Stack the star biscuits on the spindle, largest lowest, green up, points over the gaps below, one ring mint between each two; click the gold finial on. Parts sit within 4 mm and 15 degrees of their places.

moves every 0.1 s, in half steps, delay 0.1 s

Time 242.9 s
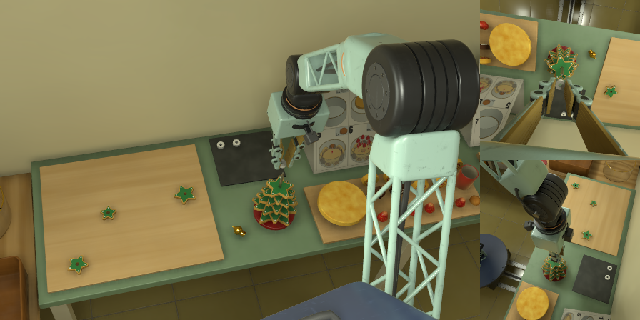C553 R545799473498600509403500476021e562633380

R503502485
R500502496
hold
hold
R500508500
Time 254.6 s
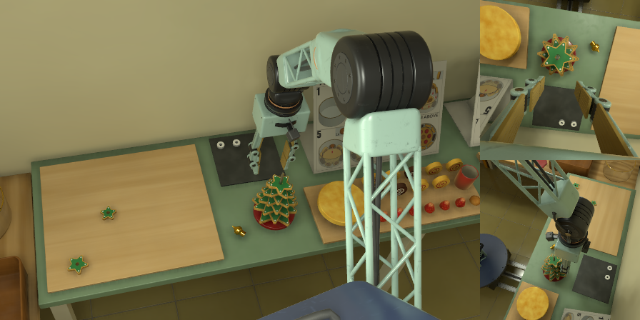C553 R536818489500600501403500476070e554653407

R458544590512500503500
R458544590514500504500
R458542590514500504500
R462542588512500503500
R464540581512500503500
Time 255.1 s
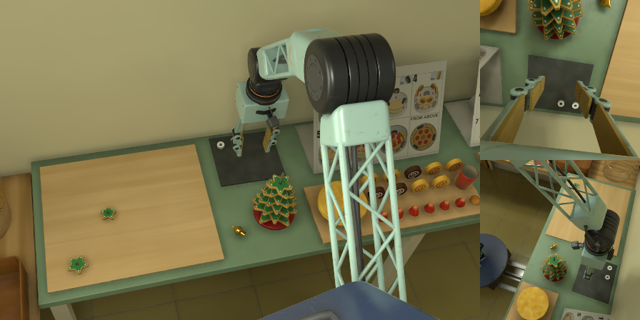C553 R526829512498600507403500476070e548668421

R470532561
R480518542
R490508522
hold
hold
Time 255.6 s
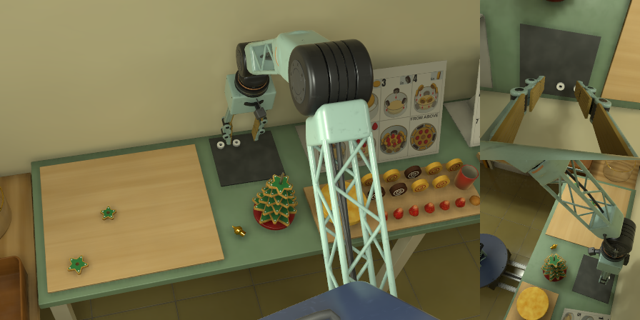C553 R521835524498599510403500476070e545676427

hold
R496508507502498501465
R492514516
R490522522
R490522522
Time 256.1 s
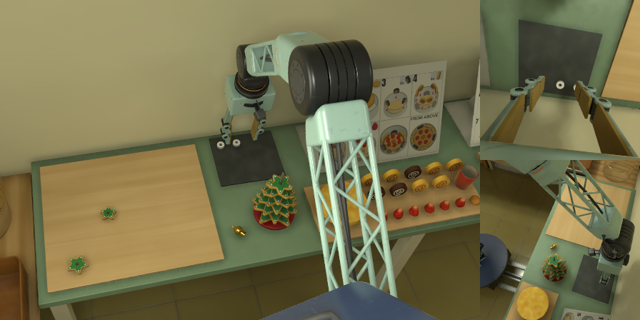C553 R520837526497599511403500475066e545678428

R491526521
R494530517
R495532511
R498534506
R499530502
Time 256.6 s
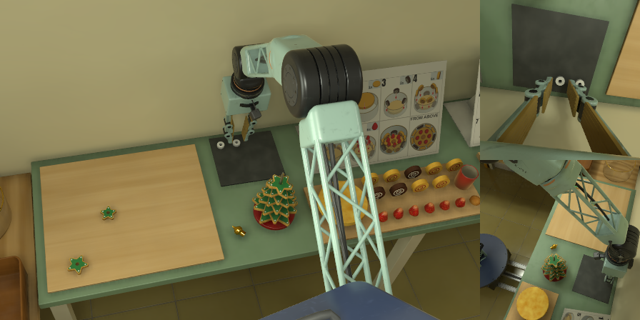C553 R518844530497599511403500475035e543685433

R500524500
R500516500
R500506500
hold
hold
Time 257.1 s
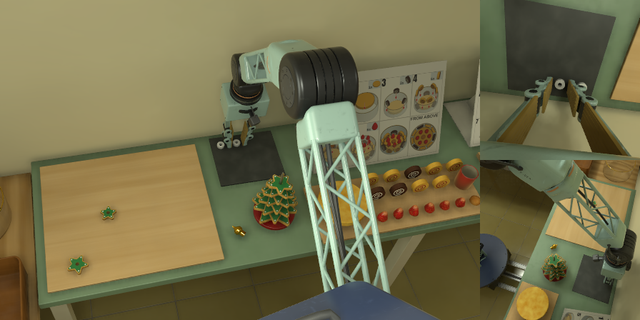C553 R518848530497599512403500475035e543687434

R500500500502500501484
hold
hold
hold
hold
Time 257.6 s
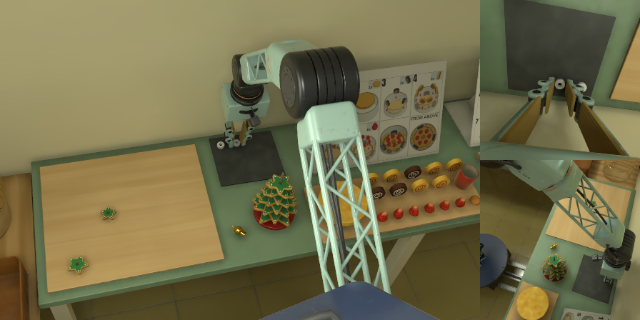C553 R518848530496599513403500475022e543686434

R500502500498500499495
hold
hold
R500498500
R501484498
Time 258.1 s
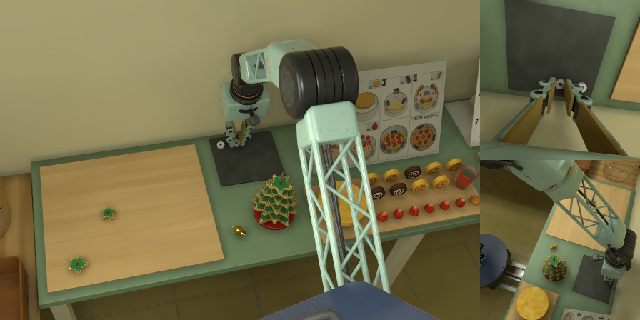C553 R518848530497599512403500475021e543687434

R503464495
R511438476
R519420455
R528410439
R530412436
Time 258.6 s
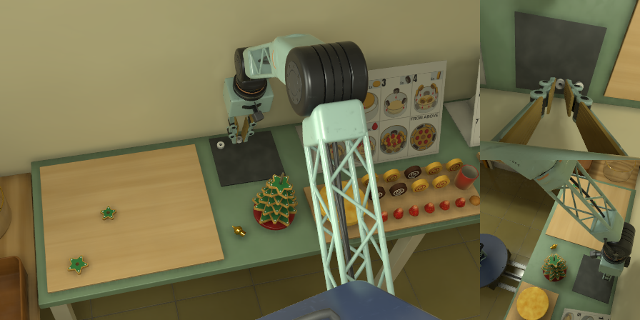C553 R521835524496599514403500475021e546672424

R532416432
R530416431
R530414431
R532416432
R536424426
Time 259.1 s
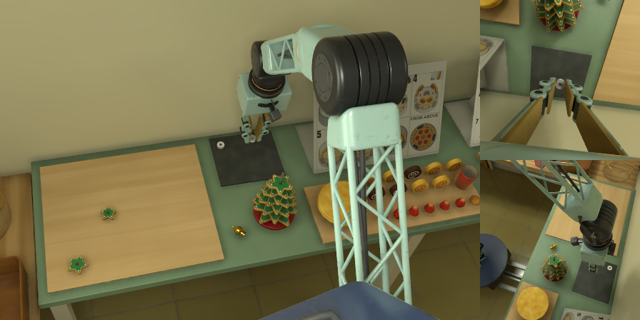C553 R528813507496599514403500475021e553651405

R539434418
R542450410
R545464405
R544482402
R543494404
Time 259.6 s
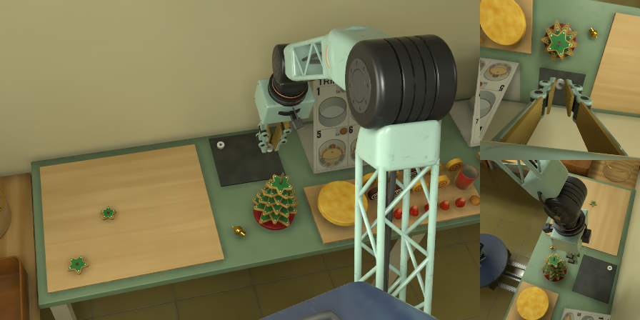C553 R539799485496599514403500475021e560636384

R535502425
R525502450
R511502476
R503502492
hold
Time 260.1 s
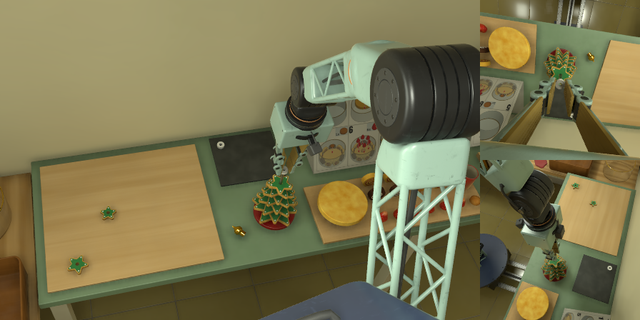C553 R545799470496599513403500475021e563631377

hold
R499508502
R499516502
R501526503
R500530500
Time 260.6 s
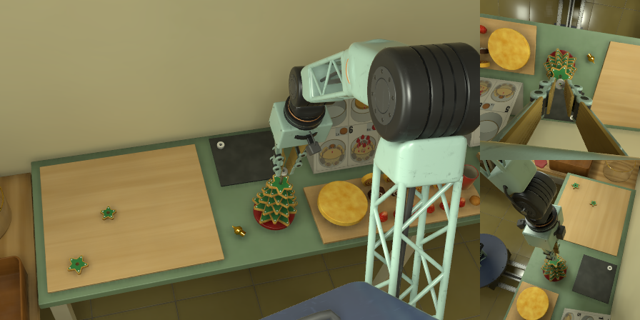C553 R545801471497599511403500475021e562633380

R500544500
R500554500
R500548500
R500528500
R500510500
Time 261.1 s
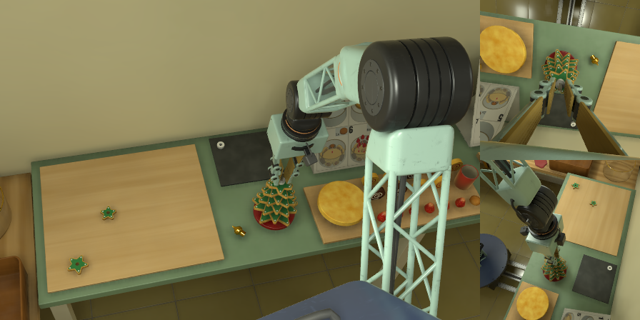C553 R545812471497599511403500475021e561637387

R500504500
hold
hold
R500504500500500500540
R500504500500500500540
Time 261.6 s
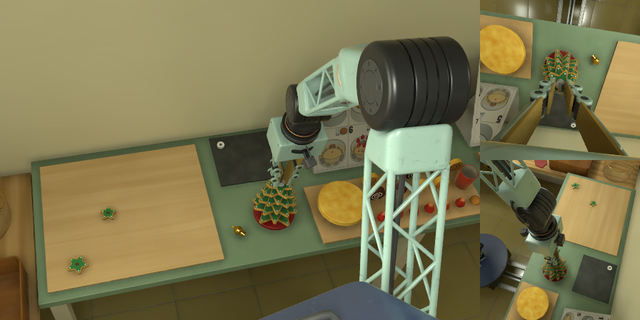C553 R545813471497599512403500475021e561637387

R500502500500500500540
R500500500500500500534
R500500500
hold
hold
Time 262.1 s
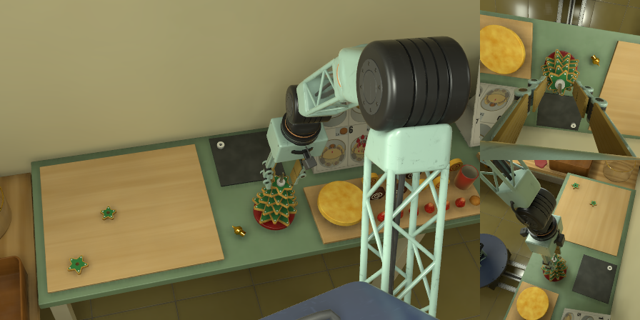C553 R545813471497599512403500475061e561637387

hold
hold
R500498500
R500488500
R499472502
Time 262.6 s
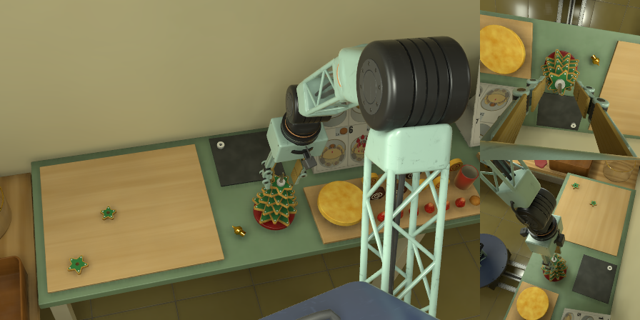C553 R545813471497599512403500475065e561637386

R492464519
R482468546
R459484552
R431500534
R409514501
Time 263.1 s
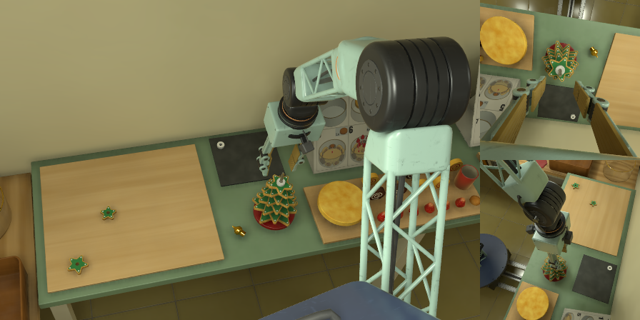C553 R540806478497599511403500475065e558638388

R399522472503502499500
R396524454502504501500
R393526448499504502500
R395526449498504503500
R393528448496506502500
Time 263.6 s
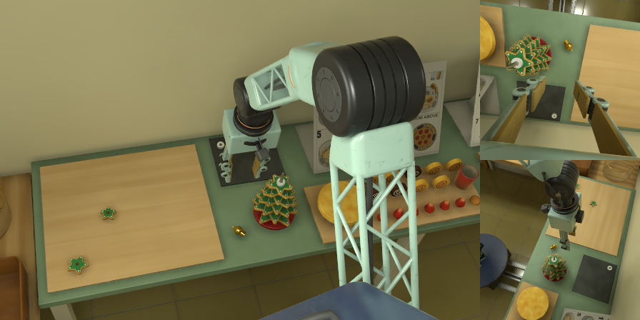C553 R513811470498599511402501478065e542640386

R394526446496506502500
R395526449496506502500
R397526450495506504500
R395528449493508503500
R395526449493508503500
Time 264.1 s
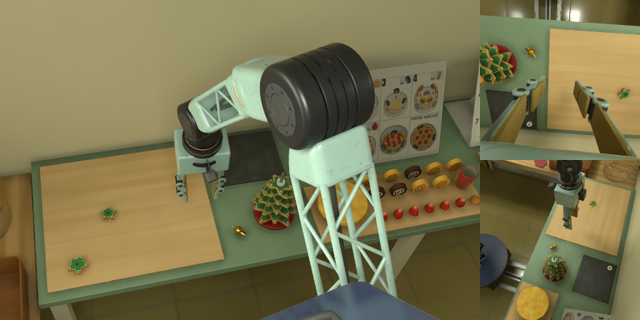C553 R486818457500600509401501484065e525645384

R395524449493508503500
R395526449495508504500
R392528449495508504500
R396526447493508503500
R395526449493508503500
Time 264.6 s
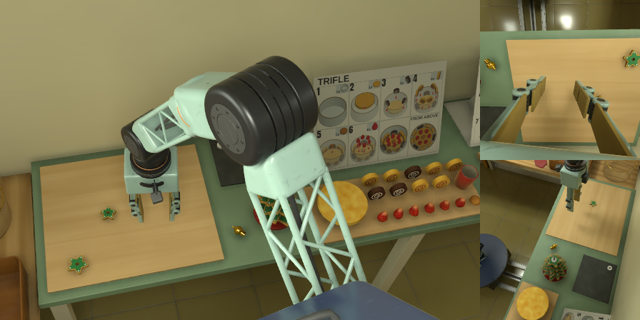C553 R459825444501600505400501492065e507651381

R395526449495506504500
R392526449495506504500
R397526450495506504500
R397526450
R411522457498504503500
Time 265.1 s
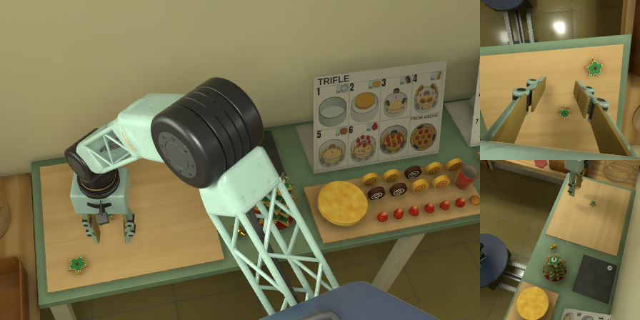C553 R432832431502600501400502498065e489660377

R432516468
R461510482
R483504494498500506500
hold
hold
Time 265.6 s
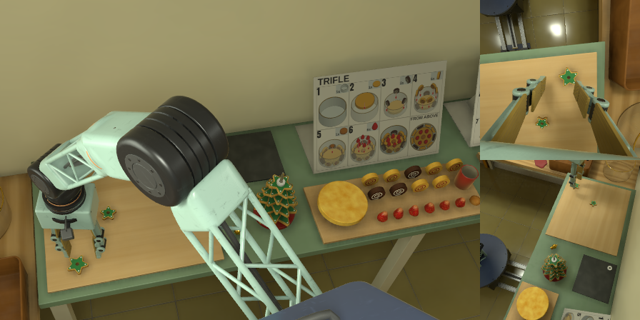C553 R420835425501600501400501500065e483664375

R502500501499500502500
R497506498
R489514495
R481526492
R478534493
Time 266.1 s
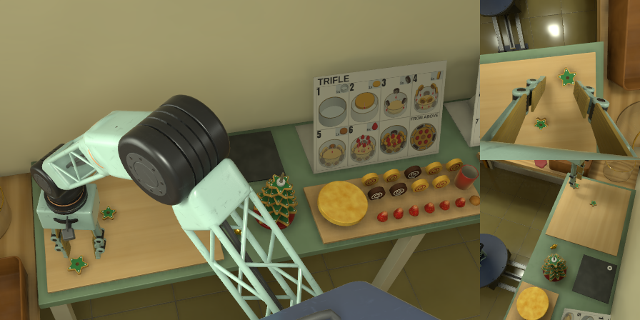C553 R418836425500600500400500500065e481666375

R480540494
R488544497
R494540498
R498532499
R498520499
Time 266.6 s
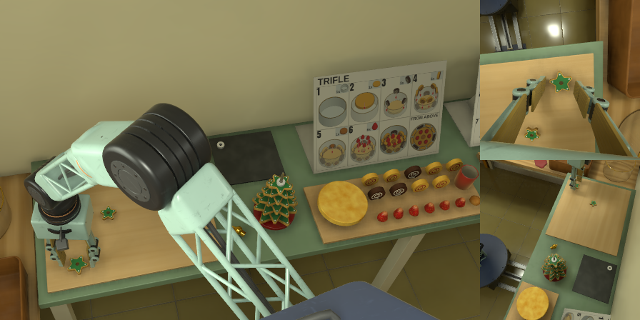C553 R415847424500600500400500500065e476672378

hold
hold
hold
R502500501500500500484
hold
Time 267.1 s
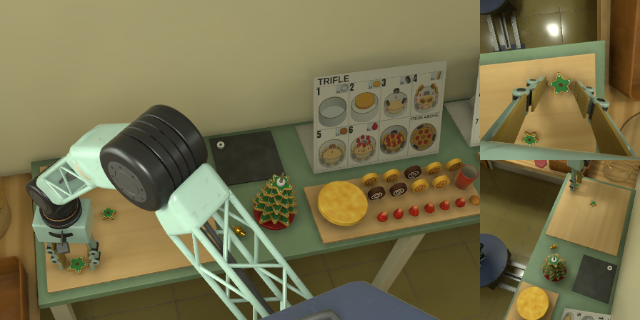C553 R415848424500600500400500500065e475673378

R500500500
hold
R500496500500500500496
R502482501
R509464504
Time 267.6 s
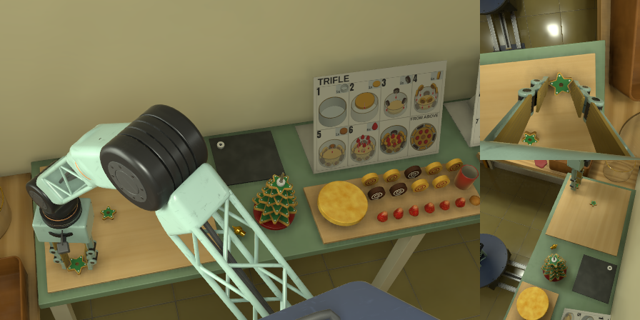C553 R415847424500600500400500500051e476672378

R535454513
R566452524
R589454532
R599454535498498499500
R600456536498494496500
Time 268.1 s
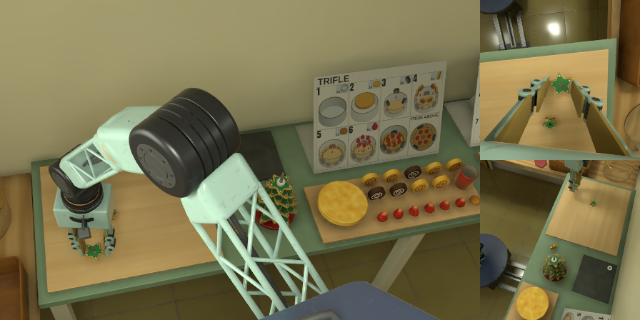C553 R432835430498600501400498499051e490660378

R602458538498494496500
R602458538500494496500
R602458538500494496500
R602456538500492496500
R602458538499492494500
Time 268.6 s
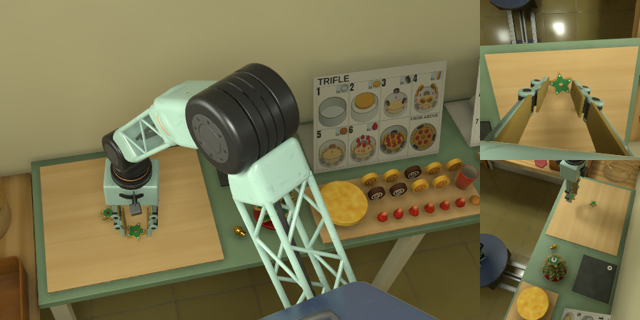C553 R458824439498600501400498493051e510649380

R602458538499492494500
R602458538499492494500
R602456538499492497500
R602456538499492497500
R602458538500492496500
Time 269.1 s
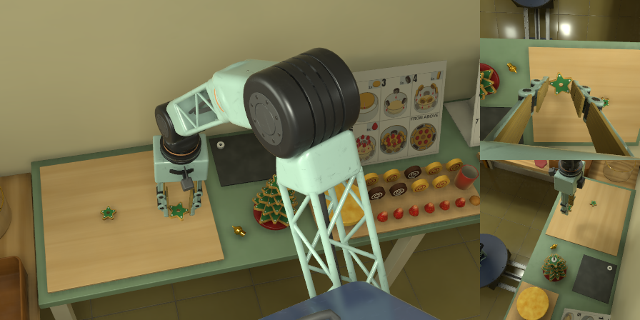C553 R482814448498600500401498486051e524643381

R601458539500492496500
R601458539500492496500
R602460538500492496500
R604464539500492496500
R605470540500494496500
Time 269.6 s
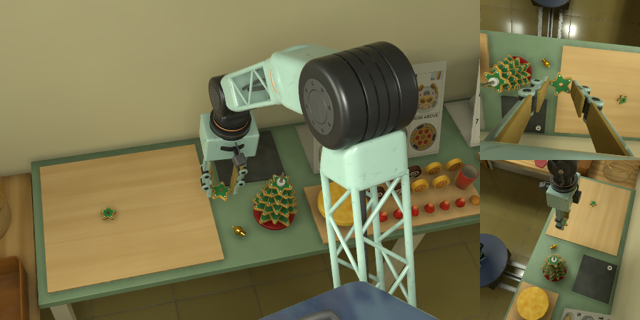C553 R511802458498600500402498478051e545635379

R606478542500496496500
R609486542500496496500
R610496540
R604500539
R580502531
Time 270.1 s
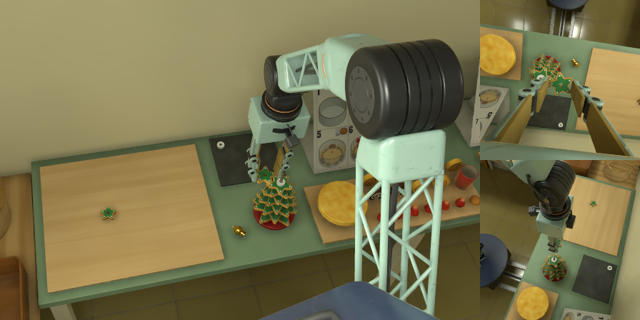C553 R538799468498600500403498475051e559635383

R555502521
R526502512
hold
R499500502
hold
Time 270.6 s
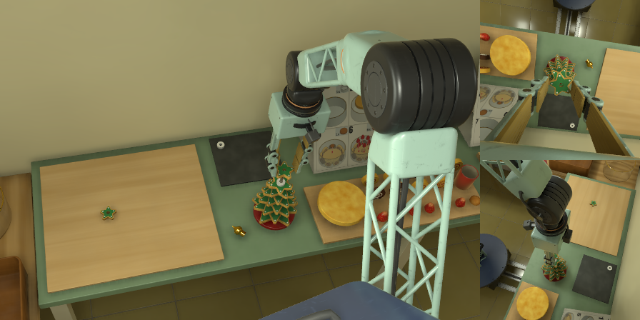C553 R546799471500600500403500475051e562635384

R500502500
R499510502
R500522504500498500500
R500538504
R499550502
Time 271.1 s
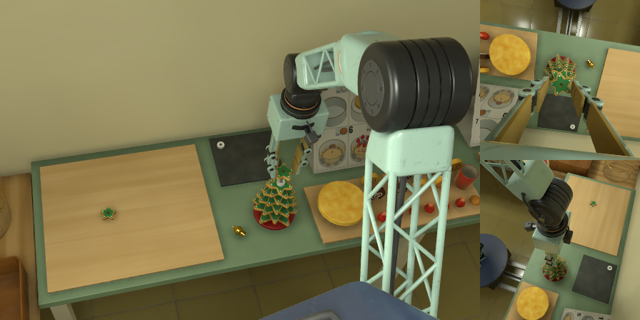C553 R546802471500600500403500475051e561636386

R500550500
R500538500
R500520500
R500506500
hold
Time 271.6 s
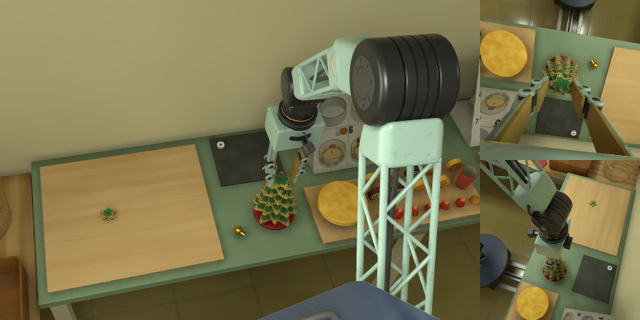C553 R546811472500600500403500475051e560641392

hold
R500500500500500500510
hold
hold
hold
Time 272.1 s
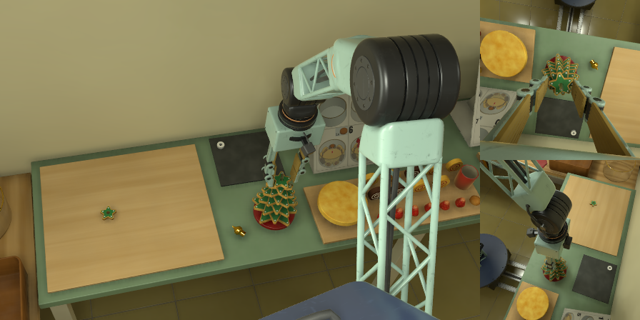C553 R546811472500600501403500475061e560640392

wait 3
R500498500
R500490500
R500476500
R492474509
R480488527
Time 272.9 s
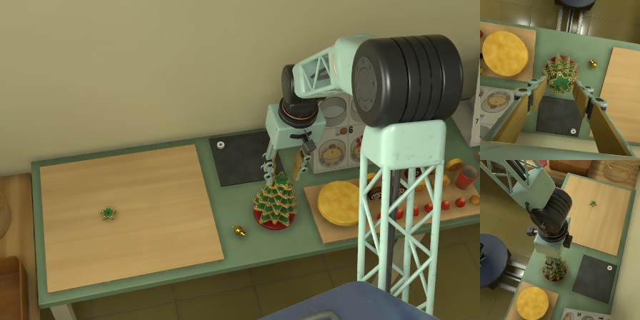C553 R545807472500600501403500475061e560639390

R466514549
R452536567500500500500
R443546580503500502500
R439550582506500502500
R439550582509500504500
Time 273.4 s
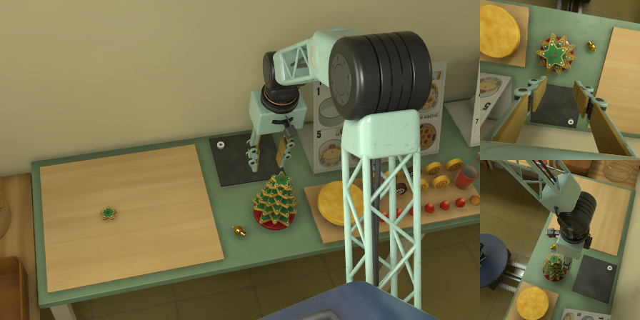C553 R533815489500600500403500475061e553651404

R439550582512502503500
R441550583514502504500
R439548582514500504500
R441548583514500504500
R441548583
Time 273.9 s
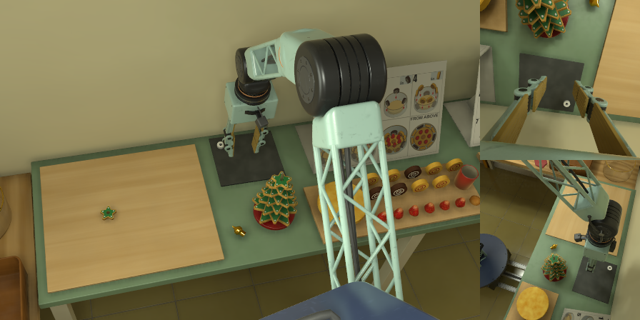C553 R518828510499600507403500476061e544666418

R448542569509500504500
R462532552509500504500
R480516530
R491506513
hold
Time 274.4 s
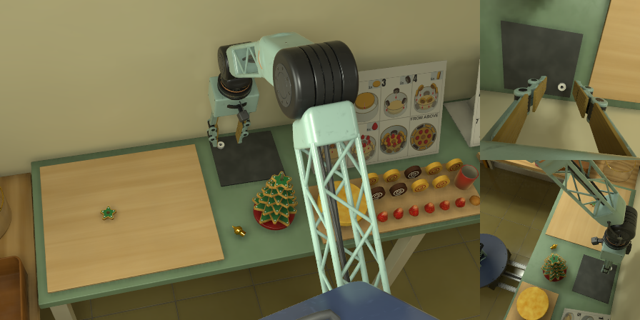C553 R510835521498599510403500476061e539676425

hold
R502498501
hold
hold
hold
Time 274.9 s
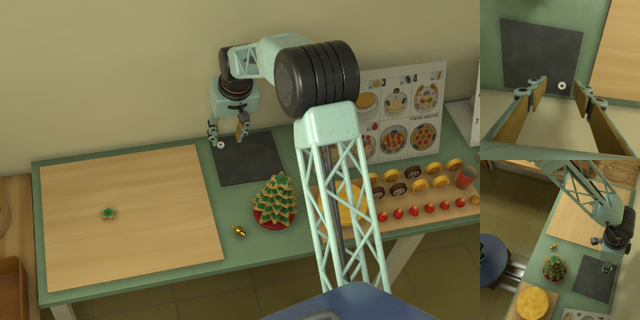C553 R510835522497599512403500476061e539675425

hold
R496508509500500500474
R490518520
R485530526
R484536525
R488542518
